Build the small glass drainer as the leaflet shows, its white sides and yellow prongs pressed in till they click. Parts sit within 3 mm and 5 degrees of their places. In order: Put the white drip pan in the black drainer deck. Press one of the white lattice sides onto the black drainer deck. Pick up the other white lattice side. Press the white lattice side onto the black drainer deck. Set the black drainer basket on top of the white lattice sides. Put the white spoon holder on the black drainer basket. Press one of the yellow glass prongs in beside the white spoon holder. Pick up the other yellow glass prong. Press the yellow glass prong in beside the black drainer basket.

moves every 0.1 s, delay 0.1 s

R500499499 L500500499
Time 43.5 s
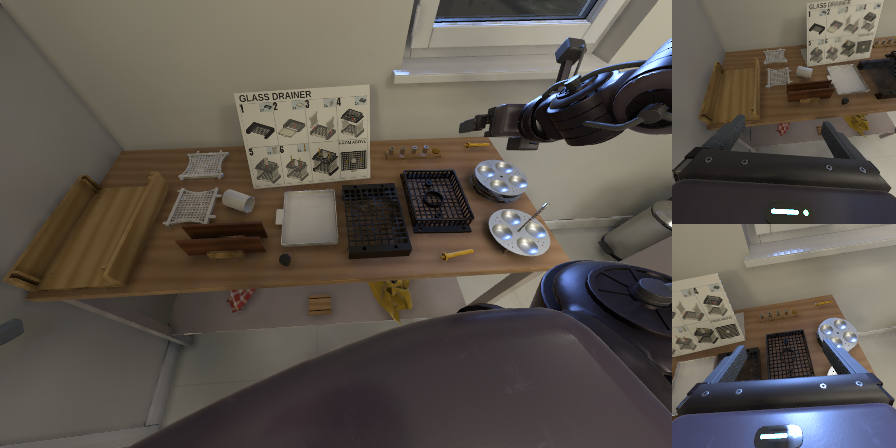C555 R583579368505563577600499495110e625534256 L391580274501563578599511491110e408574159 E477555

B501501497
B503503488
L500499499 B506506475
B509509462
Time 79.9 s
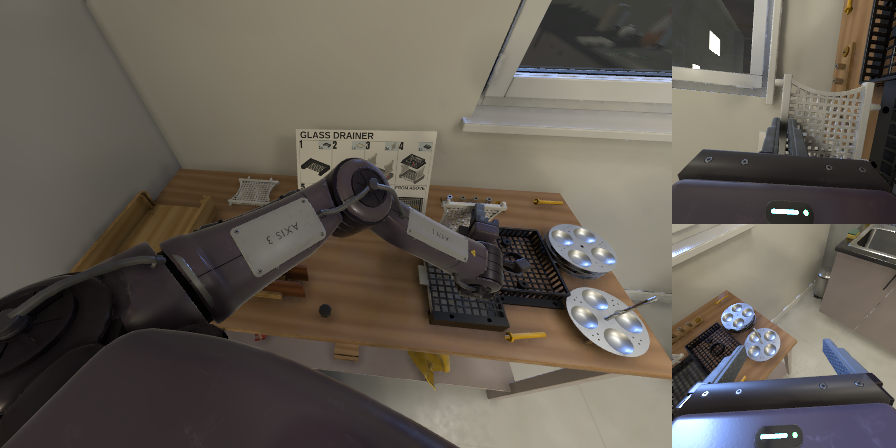C551 R655580260561564547562499421110e596535154 L593619364536500593501600500011e506563316 E527550

L497499501
L496500501
hold
L497499500
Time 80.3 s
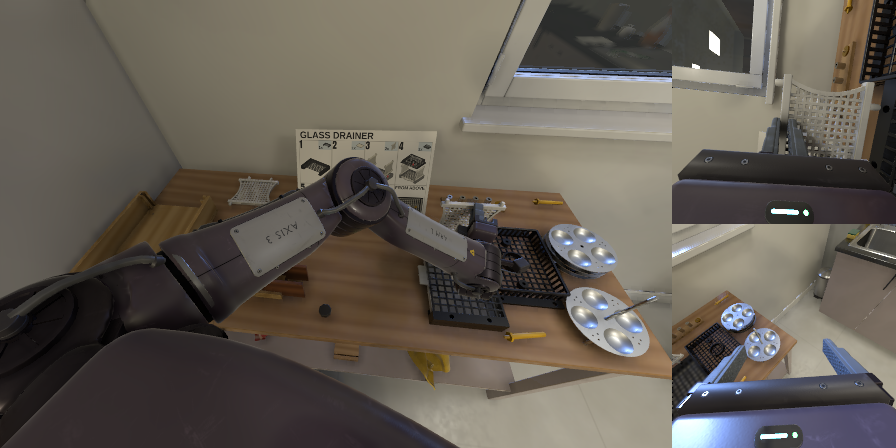C551 R655580260561564547561499421110e597535154 L593619364536500593501600500011e506563316 E527550

hold
hold
L499501498501500501500
L499504498
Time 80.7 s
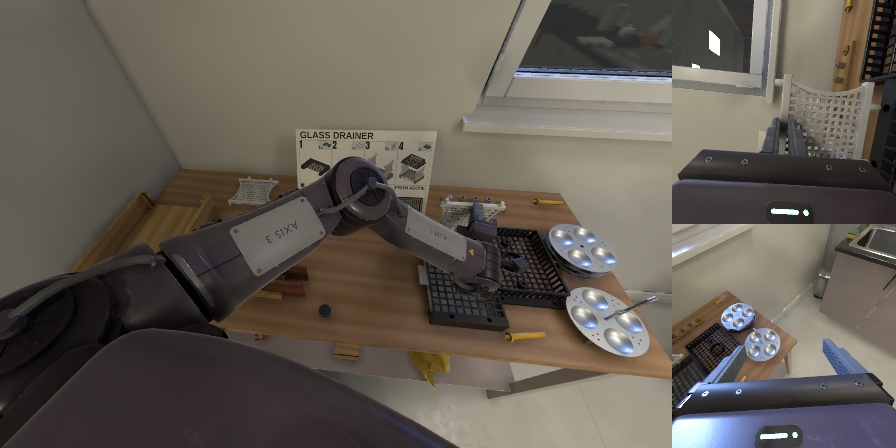C551 R655580260561564547562499421110e597535154 L593620364536500593501600500011e506563316 E527550

L499506498e501506499
L498506499500501500500e499505499
L498506500e501504499
L499505500
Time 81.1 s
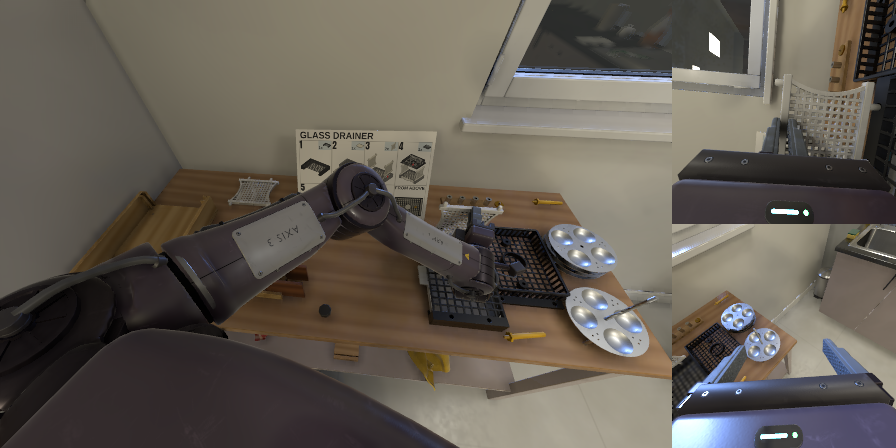C551 R655580260561564547561499421110e597535154 L593623364537500593500600500011e505565316 E527550

L498503499
hold
hold
hold
L498503500
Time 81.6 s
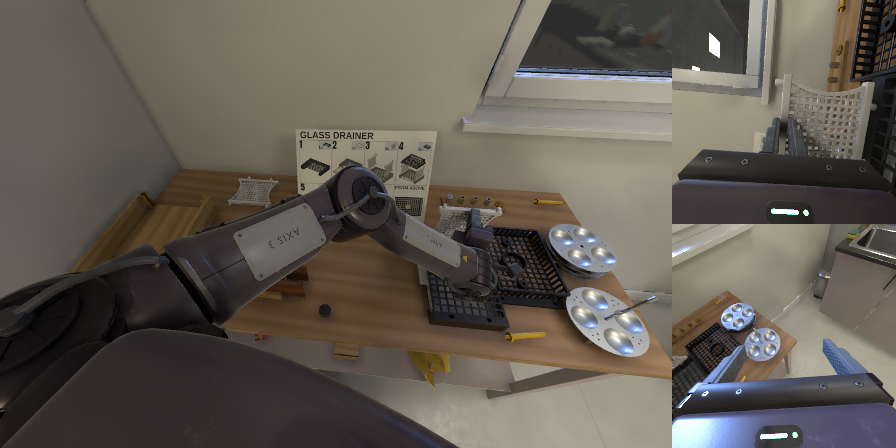C551 R655580260561564547562499421110e596535154 L593624364537500593500600500011e506566315 E527550

L498507500
L499509499
L499509499e501510495
L499513499e500510497
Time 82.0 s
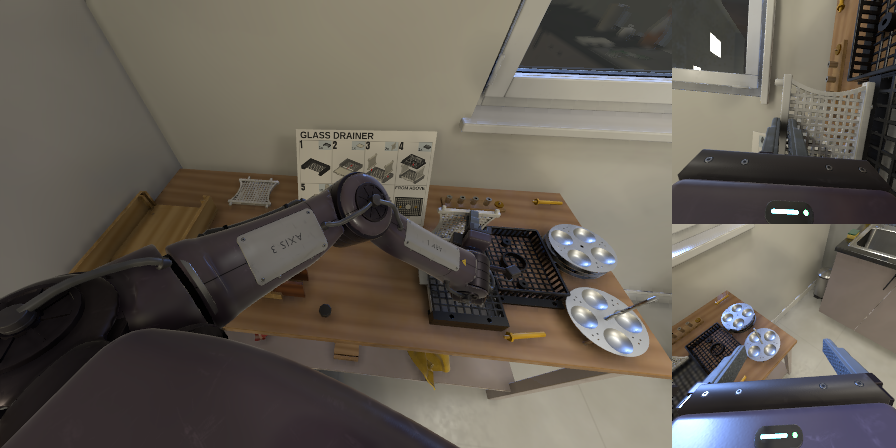C550 R655580260561563547561499421110e597535155 L593626365536498593501600502011e507568314 E527550

L498516500e499511497
L498517499
hold
hold
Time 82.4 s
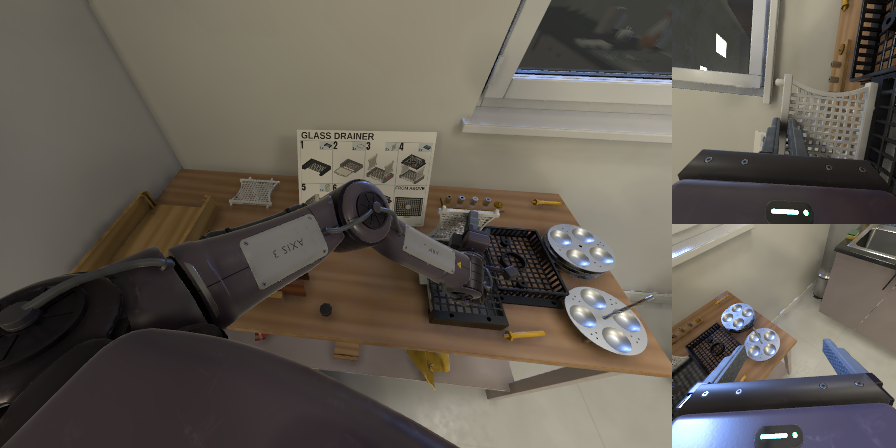C550 R655580261561563547561499421110e598535156 L594626366536495593502600505011e507570315 E527550

L498511499
L498505499
L498500499
L498495499
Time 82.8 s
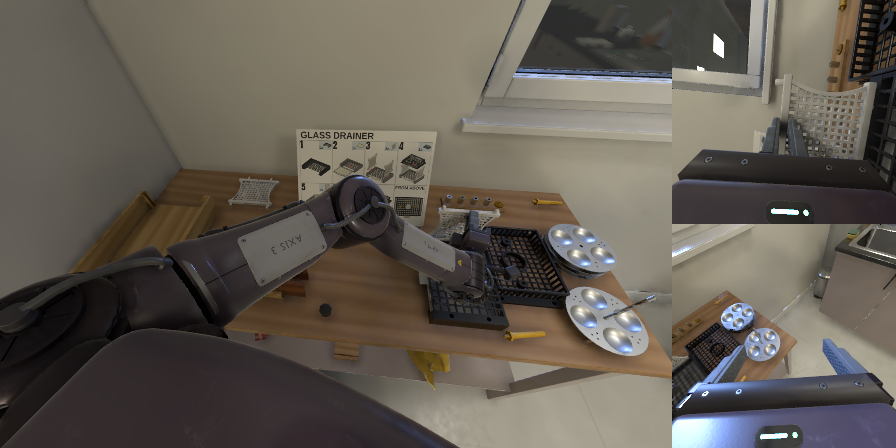C550 R655580260561564547562499421110e597535155 L593626365536498593501600502011e506568315 E527550

L498493499
hold
hold
hold
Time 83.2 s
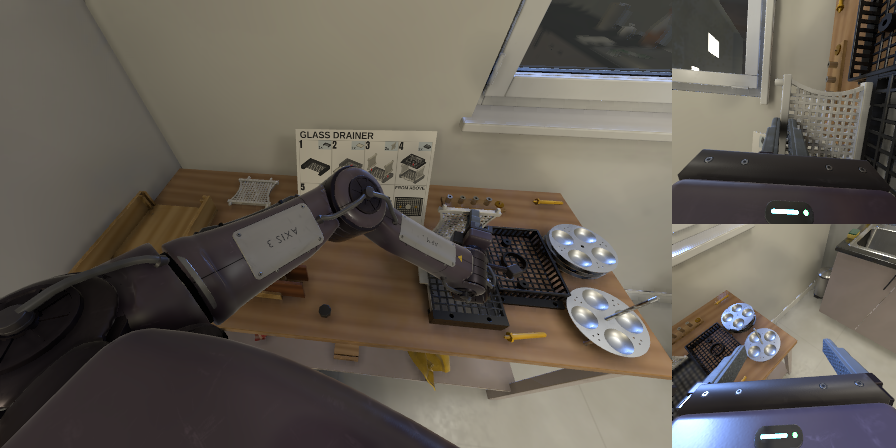C551 R655580260561564547562499421110e596535154 L593625364537500593500600500011e504567316 E527550

hold
L499501500
L499503500500500500523
L498502499
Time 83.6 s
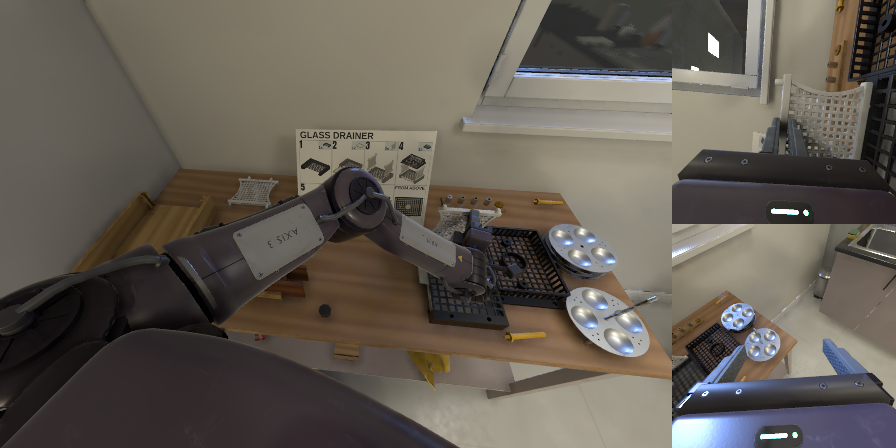C551 R655580260561564547561499421110e596535154 L593626364537500593500600500011e505567316 E527550

L498500498
hold
hold
hold
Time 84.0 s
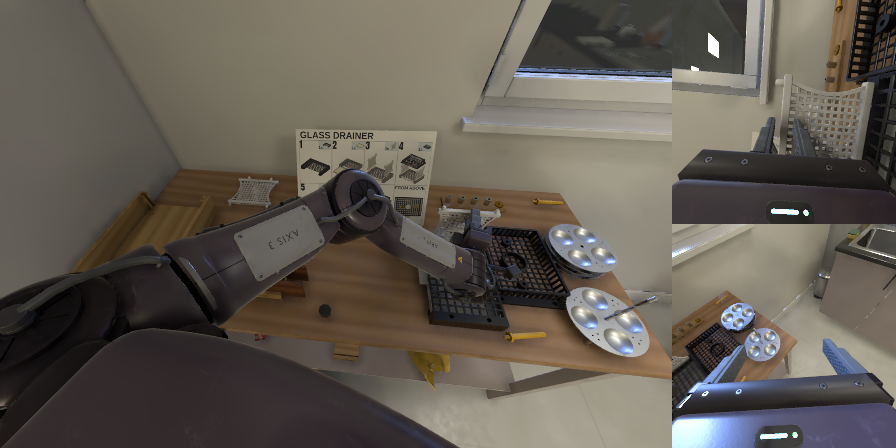C551 R655580260561564547561499421110e596535154 L593626364537500593500600500034e505567316 E527550

L498500499
L496500495
L494499489
L492499484
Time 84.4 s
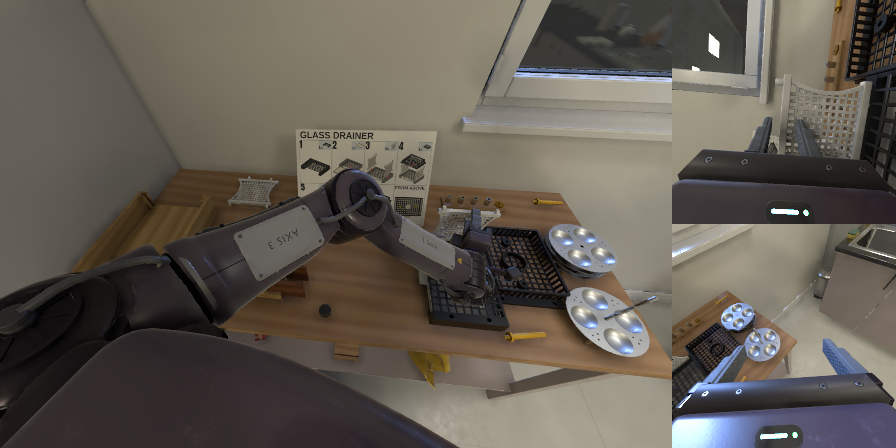C551 R655580260561564547561499421110e596535154 L592626362537500593500600500034e504567316 E527550

L491499480
L492499482
L494499488
L496499494
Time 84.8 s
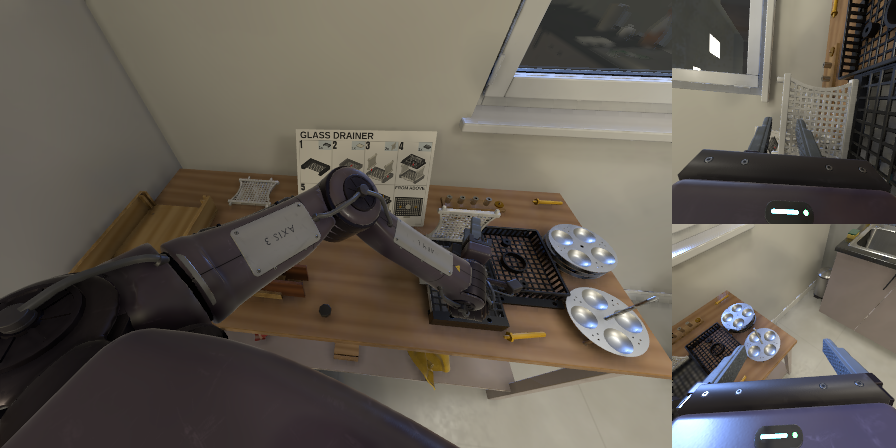C551 R655580260561564547561499421110e597535154 L589626355537500593500600500034e503568318 E527550

hold
hold
L498491500498497498500
L496482500496495497500
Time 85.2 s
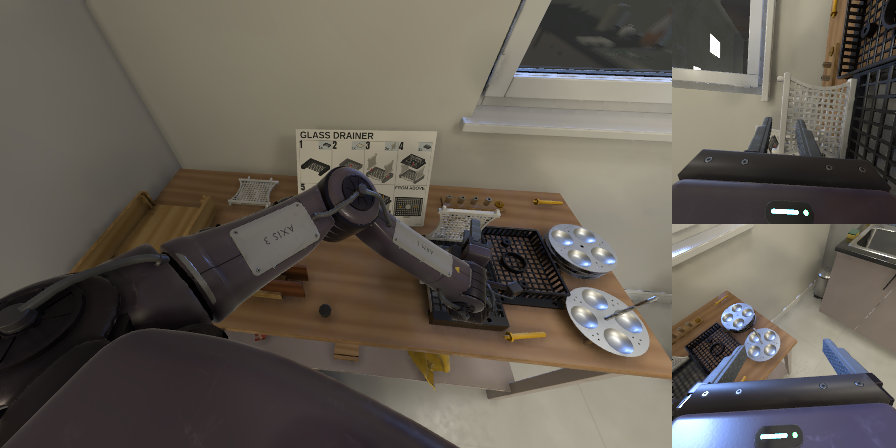C551 R655580260561564547561499421110e597535154 L589624354535501594501600499034e502568318 E527550

L488472503494492495500
L478466508492489493500
L467469513491487492500
L458476517491487491500
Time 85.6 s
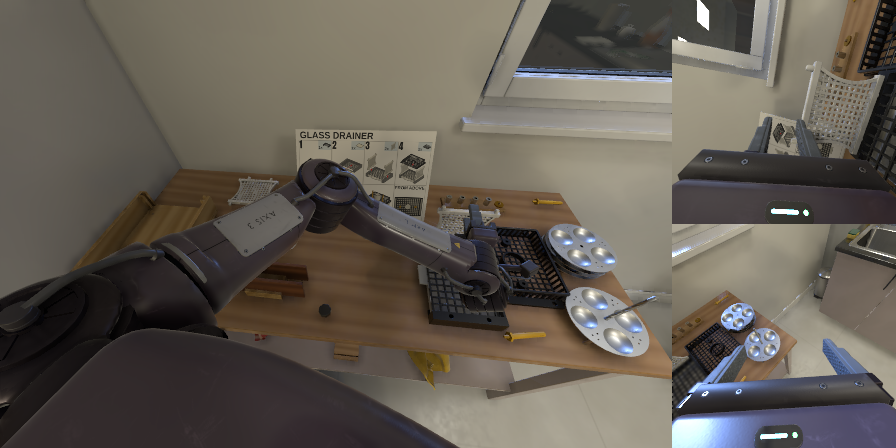C551 R655580260561564547562499421110e596535154 L580612358521509597511599488034e491570326 E527550

L453485518492486490500
L452492518493486490500
L452497518493486490500
L452499517494486490494e466515505
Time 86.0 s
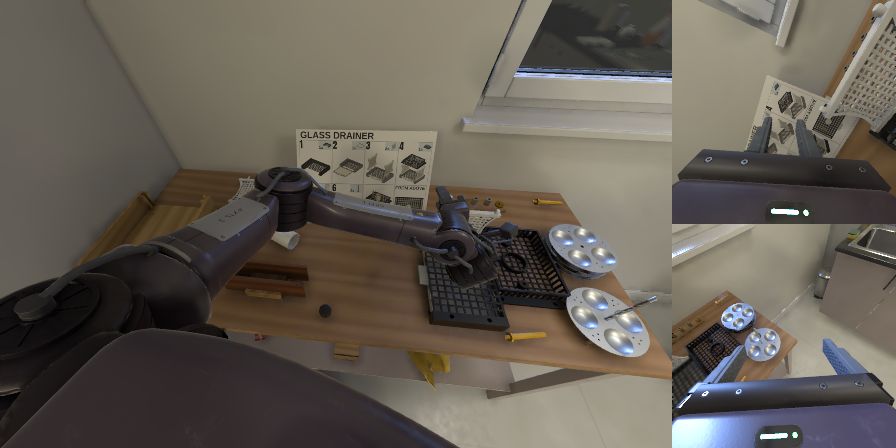C551 R655580260561564547562499421110e597535154 L560608366503520598529594480034e475579330 E527550

L452501517494485490500e467514503
L453501517494485490500
L453501517495485490500
L454501516496485490500
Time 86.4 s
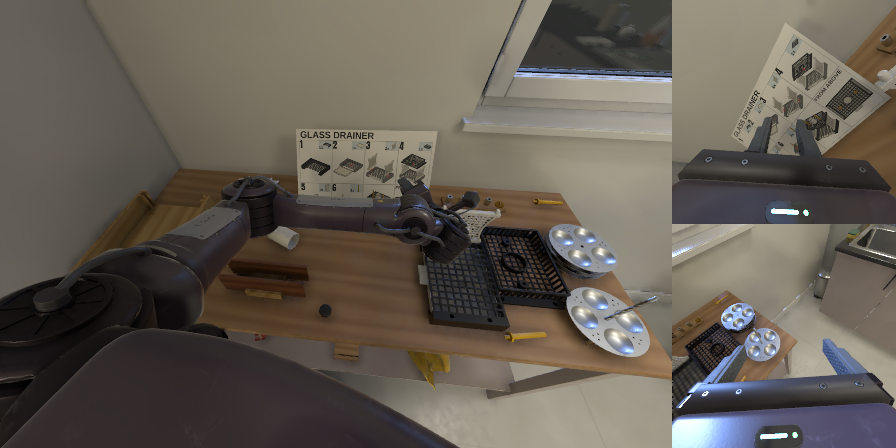C551 R655580260561564547561499421110e597535154 L540608374485530594548586480028e460585331 E527550

L455502516496486490500
L455501516496485490500
L455501515497485489500
L455501515497485489500
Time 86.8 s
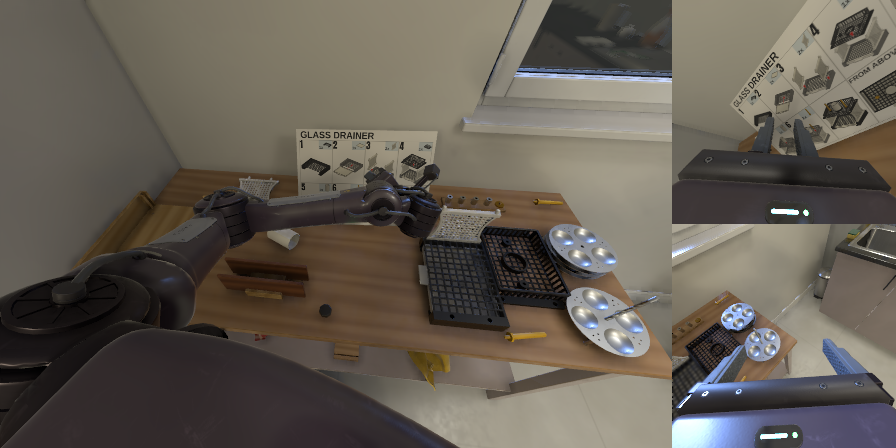C551 R655580260561564547562499421110e597535154 L520609381470539587564576488028e448590328 E527550

L456501515498485490500
L456501515498485490500
L457501514498484490500
L457501514499484490500e483503493
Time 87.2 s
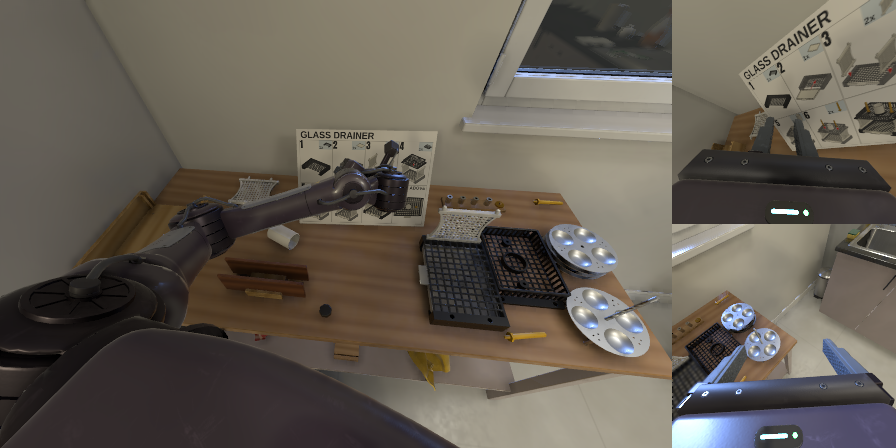C551 R655580260561564547562499421110e597535154 L502610388458548577577564502028e438594324 E527550

L458501514500484490500e483501494
L458501514500485490500
L458501514499485491500
L458501514500484491500
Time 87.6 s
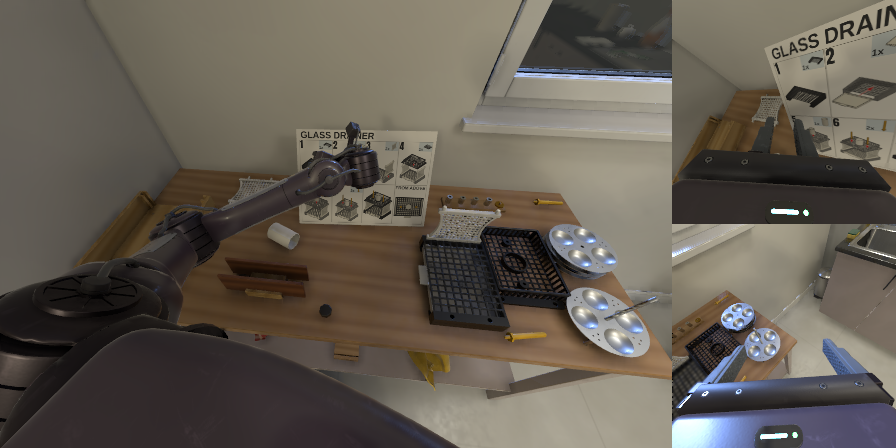C551 R655580260561564547562499421110e597535154 L483610395448556565583552521028e431596321 E527550

L460501513501484491500
L460500513501484491500
L460501513501484491500
L460501513501484491500
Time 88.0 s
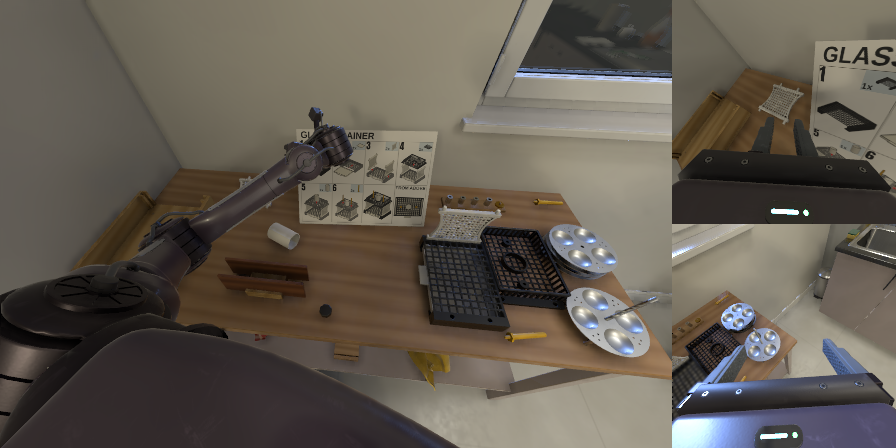C551 R655580260561564547561499421110e597535154 L466611401442563552582540542028e428597318 E527550

L461500513502484491500
L461501513502484491500
L462503512502484492500
L463506512502484492500
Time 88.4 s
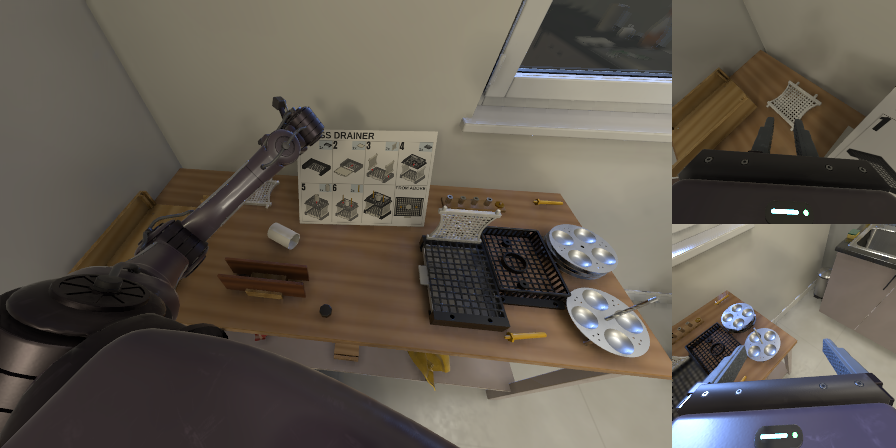C551 R655580260561564547562499421110e597535154 L449612407440570538573528562028e427597317 E527550

L464510512503483492500
L465515511503483493500
L469521510503484493500
L474526508503484493500
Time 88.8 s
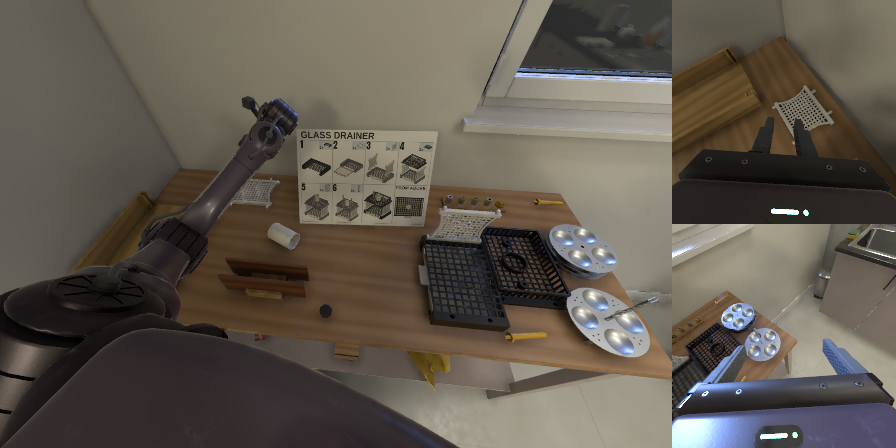C551 R655580260561564547562499421110e597535154 L434619412441576526558518580028e428597318 E527550

L480531506503483493500
L485535504504483493500
L490538501504483493500
L495538499504484493500
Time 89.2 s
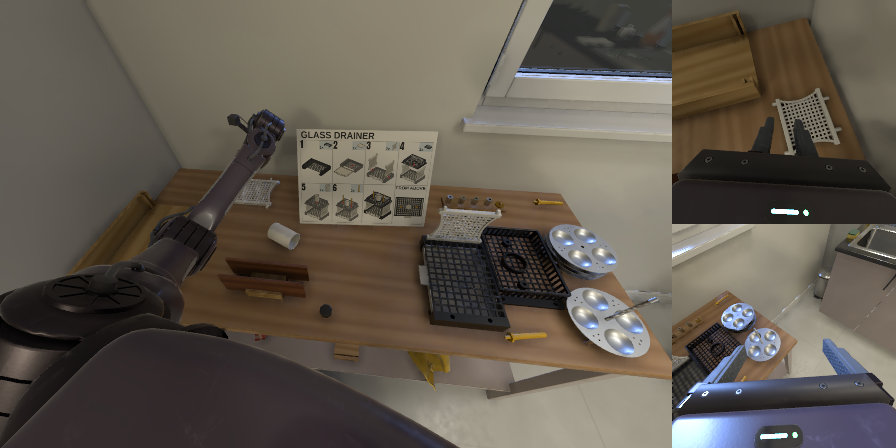C551 R655580260561564547562499421110e597535154 L427635415444582514536508593028e433598320 E527550

L498538498504484494500
L500537498503484494500
L501529498503487495500
L501520498502491497500
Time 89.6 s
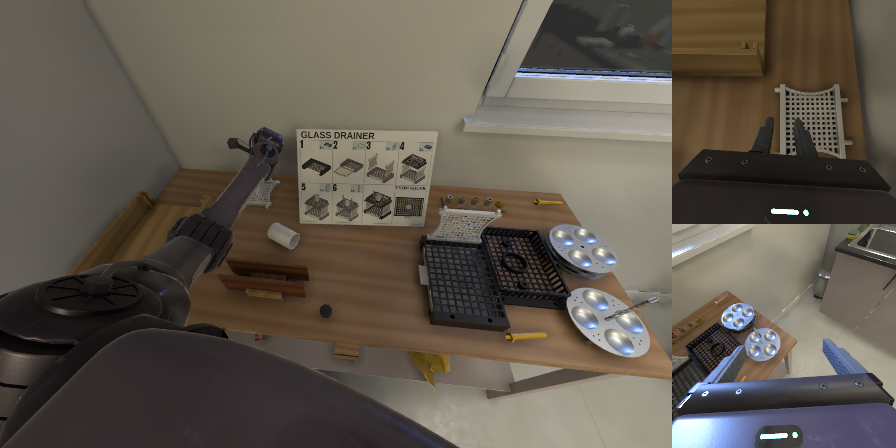C551 R655580260561564547561499421110e597535154 L427650414449586506514501599028e440598322 E527550

L500510498501496498500e511497504
L500503498501499499500
hold
hold
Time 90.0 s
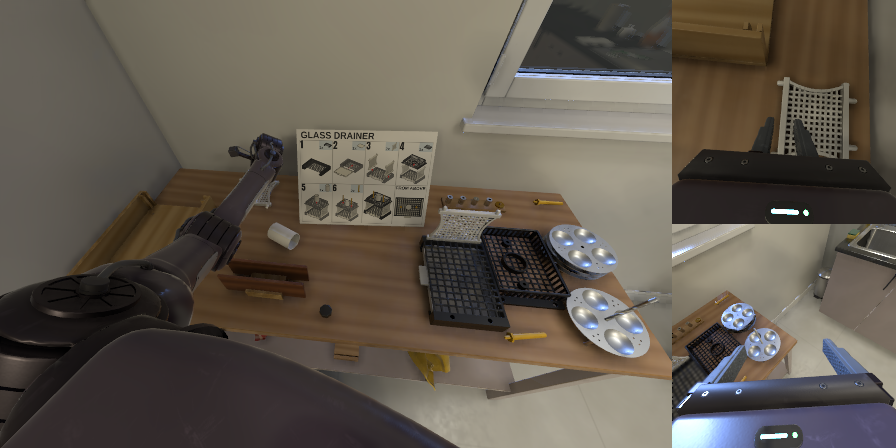C551 R655580260561564547561499421110e597535154 L427654414450587505510500600028e443597322 E527550

hold
L499499499
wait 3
L496505499
L493513499
L491517500
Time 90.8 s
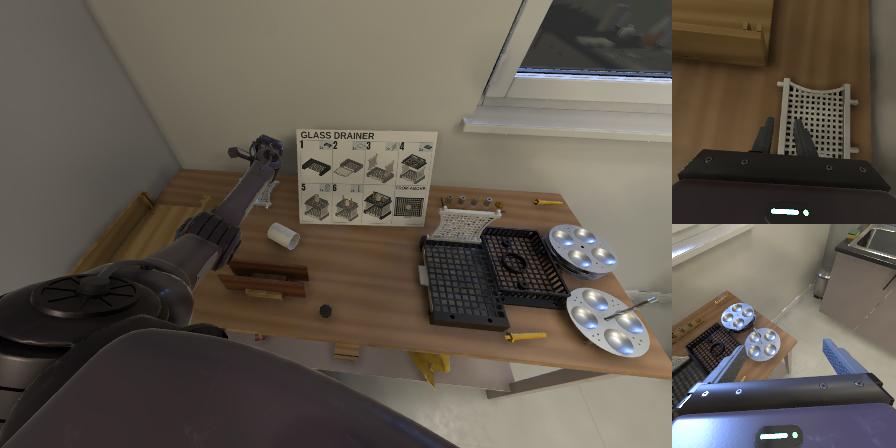C551 R655580260561564547561499421110e597535154 L425656414450587505510500600028e443597323 E527550

L490518500
L492515500500501500500
L494511499
L497505499500500500500
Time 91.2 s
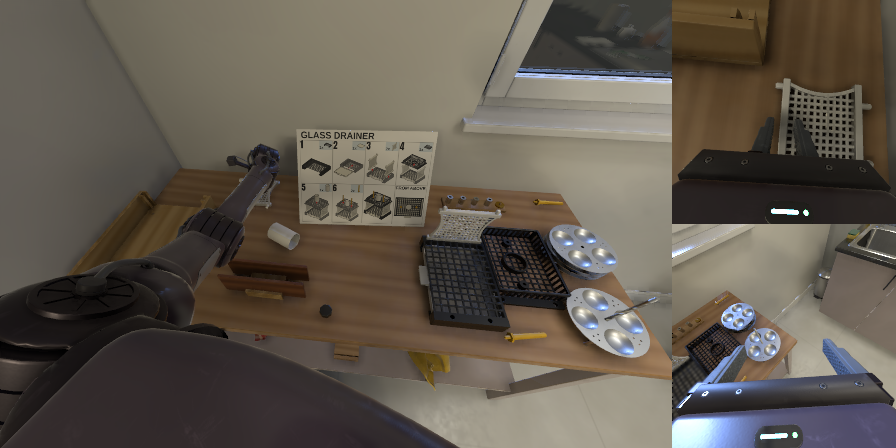C551 R655580260561564547562499421110e597535154 L422663414450587505510500599028e445596324 E527550

L499501499
hold
L500500498500500500472
hold
L499500499
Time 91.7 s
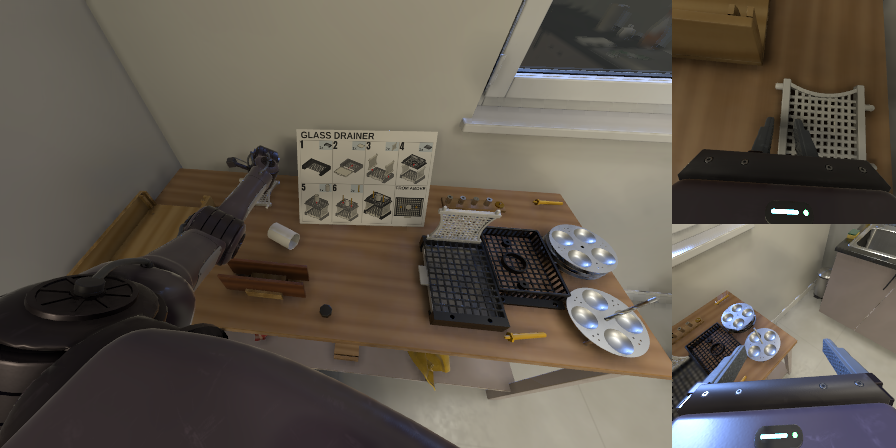C551 R655580260561564547561499421110e597535154 L422664415450586505510500599028e445596324 E527550

hold
hold
hold
hold
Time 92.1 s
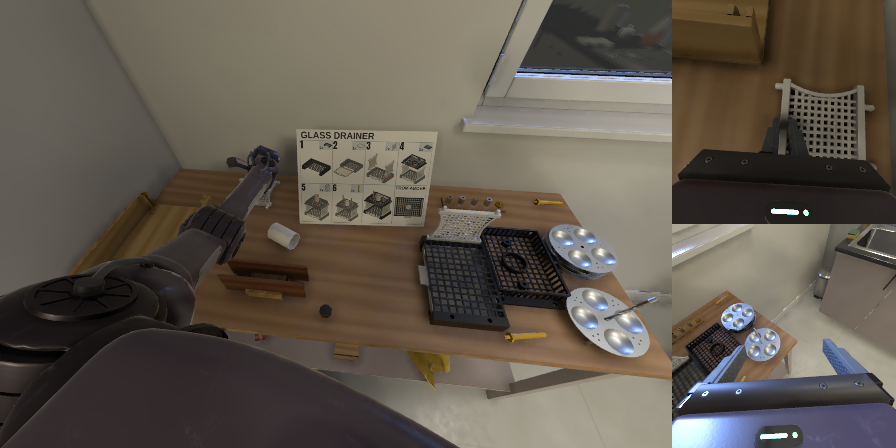C551 R655580260561564547562499421110e597535154 L422664415450587505510500599011e445595324 E527550

hold
hold
L499501498
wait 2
L499495498
L499487498
L499476499
L499467499
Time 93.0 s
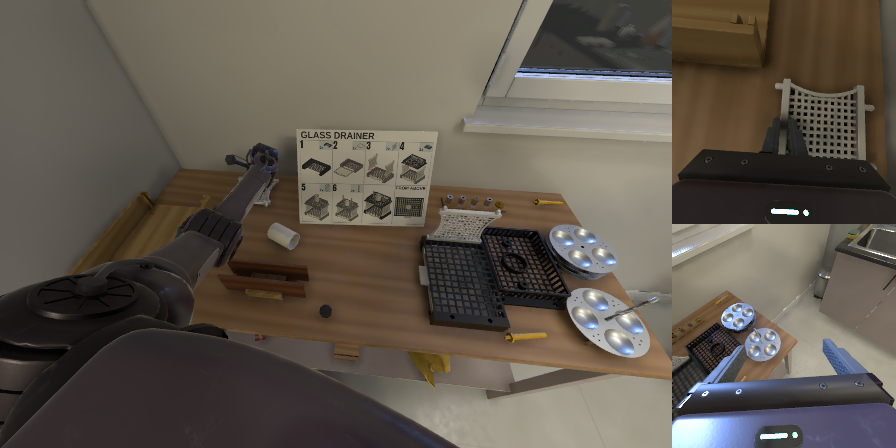C551 R655580260561564547561499421110e597535153 L422659414450587505510500599011e443597323 E527550

L499459499503500500500
L499454500506500501500
L499453500507500502500
L499454501507500502500
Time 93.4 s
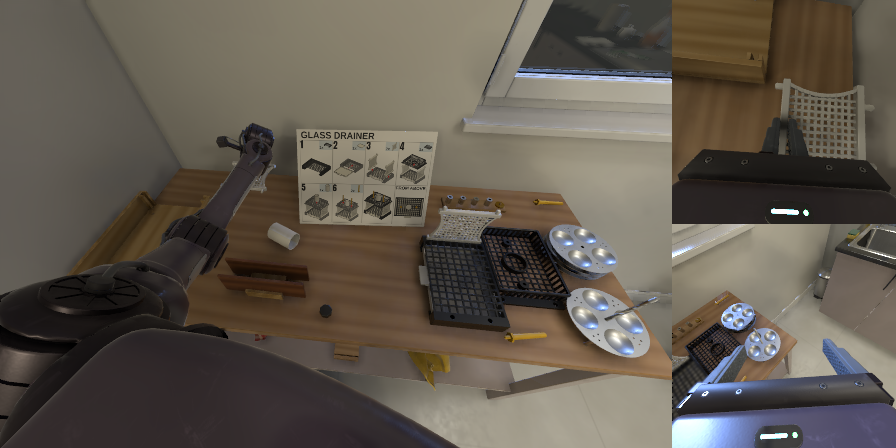C551 R655580260561564547561499421110e597535154 L422639415449585511511493599011e435598320 E527550

L500459501507499501500
L500466501506499501500
L499475500504500501500
L499483500503500500500
